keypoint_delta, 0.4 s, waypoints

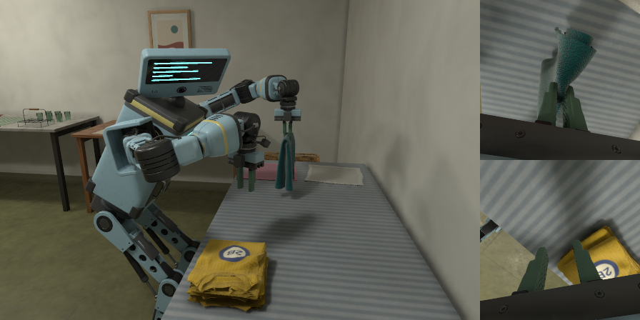R 15 404 1045, 0 100 0, 78 0 -63, 35. L 203 334 1455, 1 100 0, 99 -1 -15, 9. Base. Camera 1388, 0 29 96, 100 1 0

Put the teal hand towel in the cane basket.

R500500500500500500500500500 L500500500496500500505499499 B500511500
